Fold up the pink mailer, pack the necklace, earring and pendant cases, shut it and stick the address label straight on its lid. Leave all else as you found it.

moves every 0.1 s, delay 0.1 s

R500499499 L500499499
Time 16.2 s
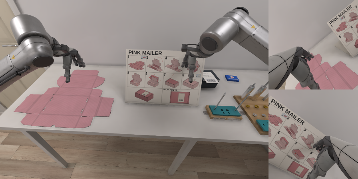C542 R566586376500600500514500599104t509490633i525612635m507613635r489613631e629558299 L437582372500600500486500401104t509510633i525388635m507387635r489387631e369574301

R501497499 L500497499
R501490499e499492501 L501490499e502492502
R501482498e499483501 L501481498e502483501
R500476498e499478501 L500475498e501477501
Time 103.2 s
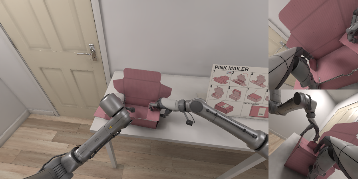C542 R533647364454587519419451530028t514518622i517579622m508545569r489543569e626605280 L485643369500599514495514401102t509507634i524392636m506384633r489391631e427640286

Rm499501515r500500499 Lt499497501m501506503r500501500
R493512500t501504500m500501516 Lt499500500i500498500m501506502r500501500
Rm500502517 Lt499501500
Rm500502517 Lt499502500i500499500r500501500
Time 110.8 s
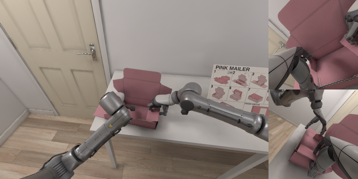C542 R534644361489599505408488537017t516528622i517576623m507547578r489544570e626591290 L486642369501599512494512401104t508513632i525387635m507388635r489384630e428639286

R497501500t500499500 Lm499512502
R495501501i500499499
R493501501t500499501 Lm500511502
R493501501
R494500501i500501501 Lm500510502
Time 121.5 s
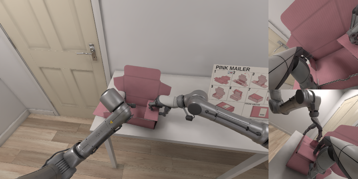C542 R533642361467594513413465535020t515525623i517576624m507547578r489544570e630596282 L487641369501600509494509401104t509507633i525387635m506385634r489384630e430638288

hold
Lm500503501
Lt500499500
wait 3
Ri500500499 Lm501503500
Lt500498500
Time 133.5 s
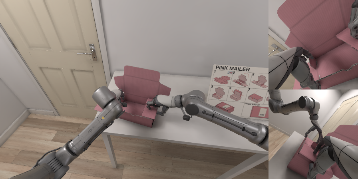C542 R530642362466593514414463536021t515524622i517577624m507547580r489543572e628598283 L481643375503600509482510402093t511496634i524396635m507378629r489382629e423637288

Lt498502501i500494500m500510505r500507502
Lt498505499i500494498
Rt500502500 Lt498507499i500495498m500508503
Ri500499499 Lt499503499i500499500m500511503r500504500
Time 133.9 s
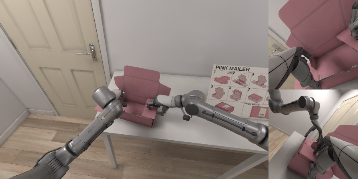C542 R530642362465593514414463536021t515525622i517577624m507547580r489543572e628598283 L482643375503599510482510402101t510503635i524390635m507380632r489390631e423637288

Lt499501500r500505500
Lt499500500i500501501
hold
Lt500501500m499510503
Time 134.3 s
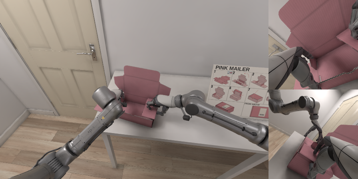C542 R530642362466593514414463536020t515525622i517576623m507547580r489543572e628598283 L482642375503599510482511402104t509506634i524390635m507380632r489394631e423637288

L499508499
R498500500500502500500 L499509499i500499500
R497501502499504499500i499500500 L499510499
R496502502499505498500t500501500i500501501 L498511499
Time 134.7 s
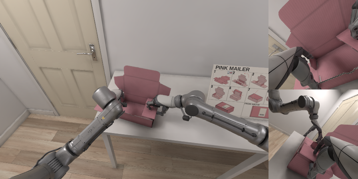C542 R530642362466593515415463538020t515525622i517576623m507547580r489543572e628598283 L482643375503599511482511402104t509507634i524389635m506380632r489395631e423637288

R496503502499504498500t500505499i500497500r500500499
R497504502499501496500t501511498i501491498m500500497r500500497
R497506501498500494500t502518496i503484495
R497507501496500491500t502524493i504480491m500500496r500500497 L498510499
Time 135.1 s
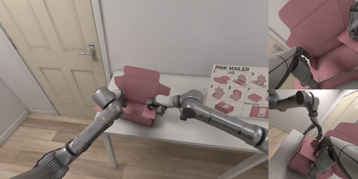C542 R529643363471595514415468542018t516525621i518572622m507547578r489543570e626600284 L482643376503599511482512402104t509507634i524389635m506380632r489395631e423637288

R496508502493500486500t501520495i502487495m500500497r500500497
R497508501492500483500t501517495i501490497m500500497r500500497
R497509501492500483500t500513498i500494500m500500497r500500497 Lt500502499i500499499m501507502r500493499
R497509500493500487500t500509499i500498501m500500497r500501497 Lt499507497i500495498m500504502r500488498
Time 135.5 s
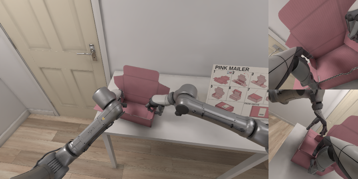C542 R530646363491599505411490544002t518536619i520561618m507547574r489543566e622596291 L482643376503599511482512402104t509507634i524389635m506379632r489394631e423637288

R499509500496500493500t499506500i499501503m500500497r500501497 Lt499506498i500497499m500508504r500493500
Rt499504500i499504503m500500497r500501497 Lt499506498i500496498m500507503r500495499
Rt499502501i499504503m500500497r500501497 Lm500508503r500498499
Rt499500501i499503502m500501498 Lt500501499m500509503
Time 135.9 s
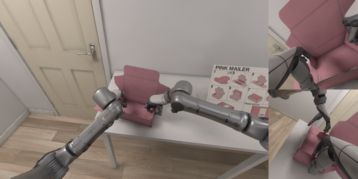C542 R530647363500600500410500544004t517536621i519565622m507547570r489544562e619593296 L482643375503599511482512402104t508513632i525386634m506378631r489384630e423637288

Rt499499501i500502501m500501500r500501500 Lm500510503
Rt499498500i500502500m500501503r500500502 Lm500510504
R499500500t499499500i500501500m500500504r500500504 L499500500500500500500m500511505
Rt499499500m500500504r500499504 Lm500512505
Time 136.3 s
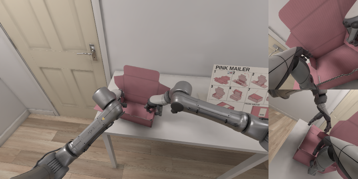C542 R530648362500600500410500544009t517533622i518569623m507548571r489545562e619594295 L482643375503599512482512402104t508514631i525384633m506379632r489383629e423637288

R500499499 Lm500510503
Rm500500502 Lm500507501
Rt499501500r500500501
Rt500502499i500497499
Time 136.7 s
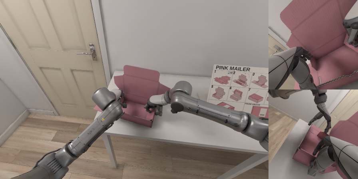C542 R530647362500600500410500544010t517533622i518570623m507548575r489544566e619593295 L482642375503599513482513403104t508514631i525384633m506386634r489383629e423637287

Rt500503499m500500499r500500499 Lm500505501
Rt500503499m500500498r500501498
Rt500503500i501495499m500500497r500501497 Lm500504500
Rm500500497 L500507498496499501500m500503500
R500501499 L500511497495499501500
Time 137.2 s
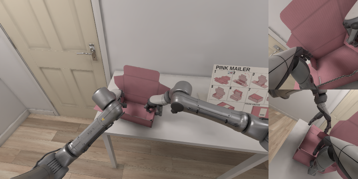C542 R530647362500600500410500544009t517534622i518570623m507548573r489545564e619593295 L482642375503599513482513403104t508514631i525384633m507386634r489383629e423637287

Ri500497499 Lm500503501
Rt500501500i500498499m500500501r500500501 L499510499496500501500m500504502
Rt499500500m500500503r500499502
Ri500499500m500500504r500499503 Lm500505503
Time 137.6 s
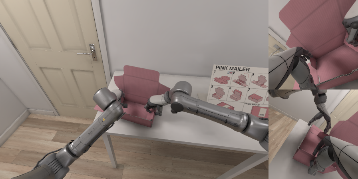C542 R530648362500600500410500544008t517534622i518569623m507548571r489545563e619594295 L482643375502599512482512402104t508514631i525384633m506383632r489383629e423637287

Rt499499500m500500504r500499503 Lt500499501i500501501m500501502r500502501
Rr500499503 Lt500498502i500502502m500503503
Rm500500503 L500509501t500496502i500504502r500504502
Ri500499500r500500502
